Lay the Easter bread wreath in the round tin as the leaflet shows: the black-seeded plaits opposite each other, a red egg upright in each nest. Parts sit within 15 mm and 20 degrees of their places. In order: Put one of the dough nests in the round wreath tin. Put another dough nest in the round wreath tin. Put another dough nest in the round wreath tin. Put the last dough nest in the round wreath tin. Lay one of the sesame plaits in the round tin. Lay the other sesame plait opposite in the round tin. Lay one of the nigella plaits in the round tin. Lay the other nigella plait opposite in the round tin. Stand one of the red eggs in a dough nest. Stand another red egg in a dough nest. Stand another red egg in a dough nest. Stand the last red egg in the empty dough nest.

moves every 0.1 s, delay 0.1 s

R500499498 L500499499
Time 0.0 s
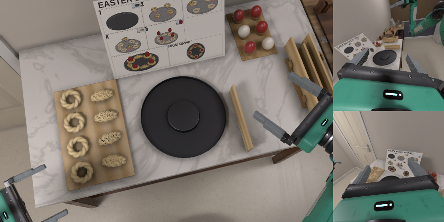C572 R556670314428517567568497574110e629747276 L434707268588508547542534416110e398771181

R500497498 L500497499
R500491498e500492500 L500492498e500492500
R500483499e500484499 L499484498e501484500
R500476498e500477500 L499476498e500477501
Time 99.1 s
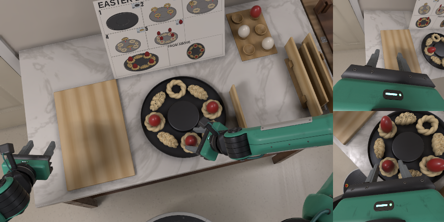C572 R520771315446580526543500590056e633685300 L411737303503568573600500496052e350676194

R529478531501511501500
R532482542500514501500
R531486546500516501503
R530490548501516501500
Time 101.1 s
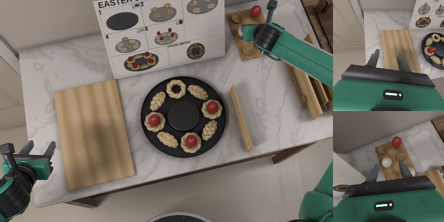C572 R575763419500576565600500500059e622682311 L411737303503568573600500496052e350676194

R517502546501515500500
R513501540502513499500
R510501532502510499500
R506500522501507499500
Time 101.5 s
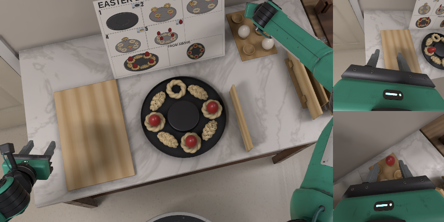C572 R580764435511575565598501482059e610686318 L411737303503569573600500496052e350676194

R503500512501504499500
R501499505501502500500
hold
hold
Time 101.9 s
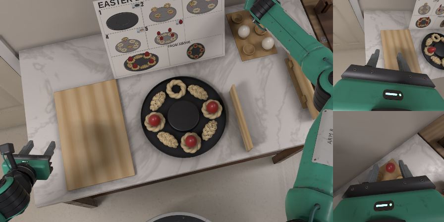C572 R582764440515574565597501477059e602689322 L411737303503568573600500496052e350676194

hold
hold
hold
R499498498
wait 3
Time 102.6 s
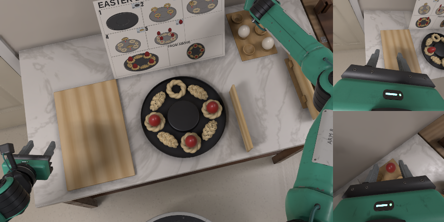C572 R582764440515574565597500477059e602688322 L411737303503568573600500496052e350676194

R500504499
R501510499500500499500
R502519501
R502524502
R501524502
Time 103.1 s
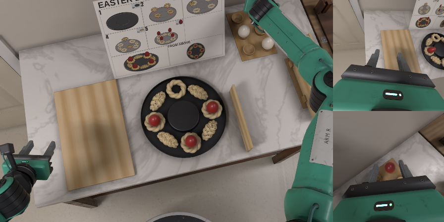C572 R582770441516574565597500477059e597693323 L411737303503568573600500496052e350676194

R501519501
R500512500
R500507498
R500502498
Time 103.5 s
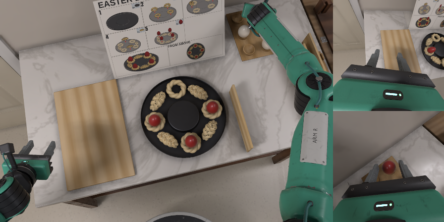C572 R582778442516574565597500477059e592697323 L411737303503568573600500496052e350676194

hold
hold
R500498498500500500479
hold
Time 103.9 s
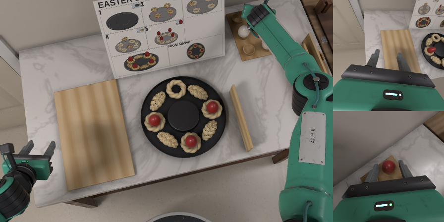C572 R583779442516574565597500477059e592698323 L411737303503568573600500496052e350676194

hold
hold
R499497498
R499491498
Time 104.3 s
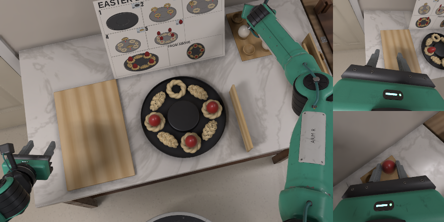C572 R583779442516574565597500477042e592698323 L411737303503568573600500496052e350676194

R500484497
R504478491
R505474483e530479495
R500470471
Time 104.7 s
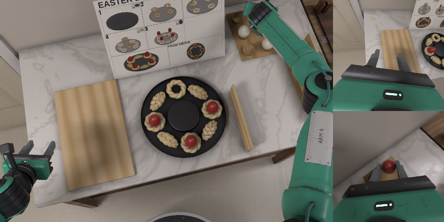C572 R584771439516574565597499477042e601691322 L411737303503568573600500496052e350676194

R490468461499501500500
R480471455
R472476454500501500500
R467483455
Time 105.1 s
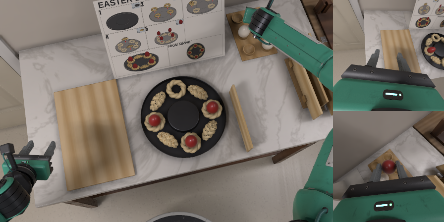C572 R577759422517574565597499476042e617683315 L411737303503568573600500496052e350676194

R463487455
R460490456499501500500e502496499
R459492457e496499503
R457495458500501500500e491503506
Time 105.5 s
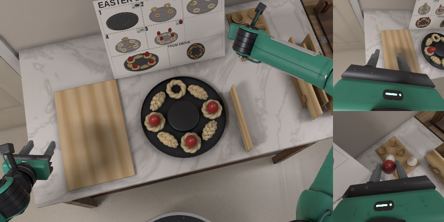C572 R561755403518574565597499475042e620681313 L411737303503568573600500496052e350676194

R456498458500501500500e488505508
R456499460e483506511
R454501461500501500500e478509513
R454504461e474511514
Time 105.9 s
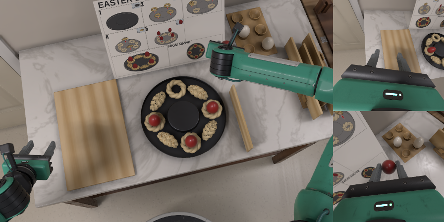C572 R543755387518574565596499473042e614683316 L411737303503568573600500496052e350676194

R454507462499501500500e470513515
R453510463499501500500e465515516
R453513465500501500500e461518515
R455516470500501500500e459520513
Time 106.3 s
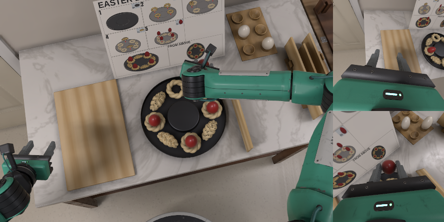C572 R524759371519574564596499472042e601689322 L411737303503568573600500496052e350676194

R456521473e457522511
R464524482500501500500e462521507
R473525490e469518504
R485520496
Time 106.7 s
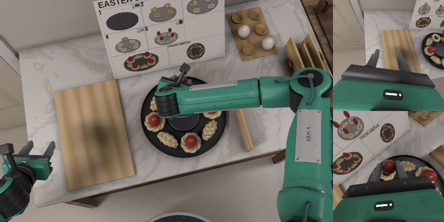C572 R510767364520574564596499471042e589696325 L411737303503568573600500496052e350676194

R493513499
R498506500
hold
hold
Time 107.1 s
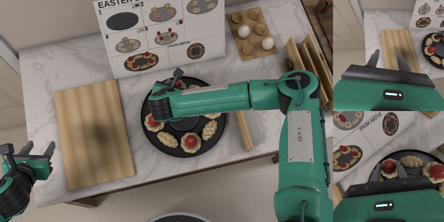C572 R506773363520574564596499471042e583700325 L411737303503568573600500496052e350676194

hold
hold
hold
R502499500
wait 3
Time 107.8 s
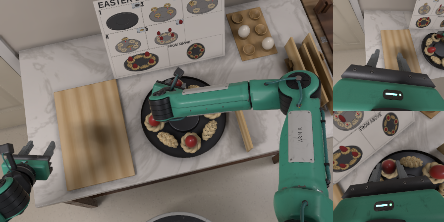C572 R507773364520574564596499471042e583700325 L411737303503568573600500496052e350676194

R501505500
R501512502501500501500
R501513501
R500509500500499501514
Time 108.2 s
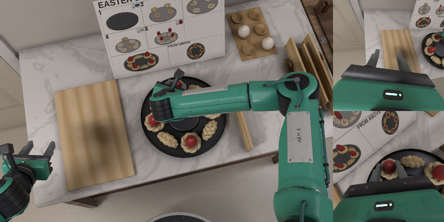C572 R507777364520574564596500471042e583702325 L411737303503568573600500496052e350676194

R500504499
R501501499500500500500
hold
R501498500
R501492500
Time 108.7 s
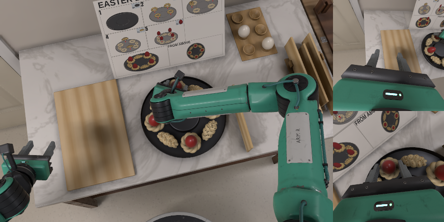C572 R507778364519574564596500471056e583702324 L411737303503568573600500496052e350676194

R503483500
R514472502501497500500
R526464506501494500500
R536461509501492500500e544469494
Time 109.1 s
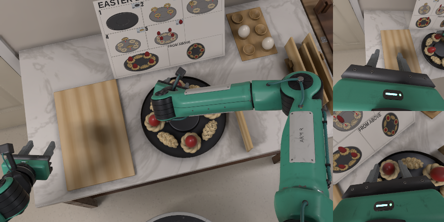C572 R510770365517574565597500474056e591696324 L410737303503568573600500496052e350676194

R542463510502490499540
R545465511502490499540
R547467512502489500540
R547469512502489500533
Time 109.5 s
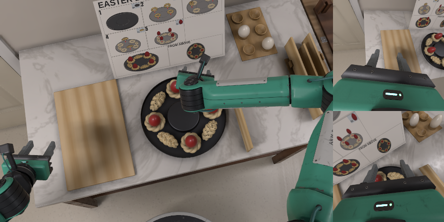C572 R528755370508572569599500488088e614684317 L411737303503568573600500496052e350676194

R549471511502489500500
R549473511502489500500
R549475512502489500500
R550478512502488500500
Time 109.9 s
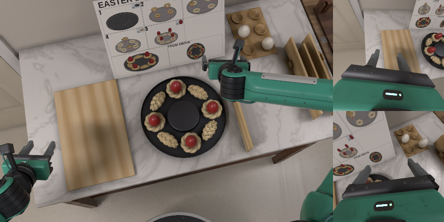C572 R548743375497570571600500504110e634675301 L411737303503568573600500496052e350676194

R550481512502488500500
R545486510502490500500
R536491508501492500500
R525496505501494500500
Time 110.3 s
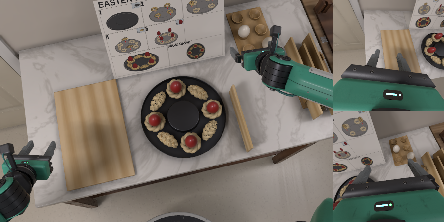C572 R567737380485569571598500520110e646670285 L411737303503568573600500496052e350676194

R515499503501496501500
R507500501
hold
hold
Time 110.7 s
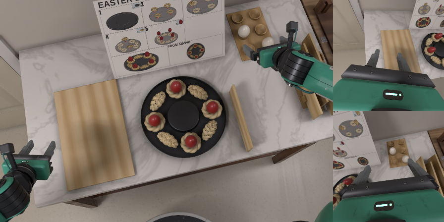C572 R573736382481568571597501525110e648669282 L411737303503568573600500496052e350676194

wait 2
R499499498
R498499498
hold
R499499498
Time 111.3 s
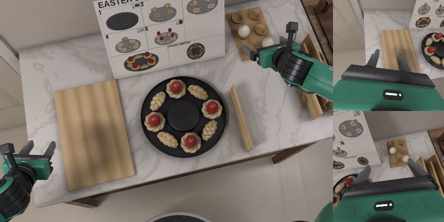C572 R573736382481568571597501525110e648669283 L411737303503568573600500496052e350676194

hold
hold
hold
hold
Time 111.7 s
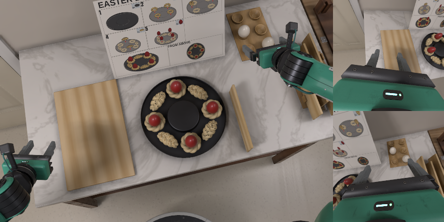C572 R573736382481568571597501525110e648669283 L411737303503568573600500496052e350676194

hold
hold
hold
hold
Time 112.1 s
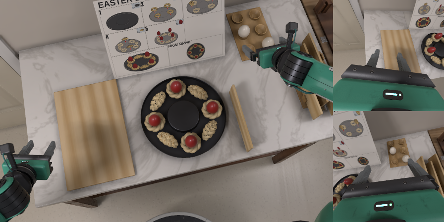C572 R573737382481568571597501525110e648669283 L411737303503568573600500496052e350676194

done
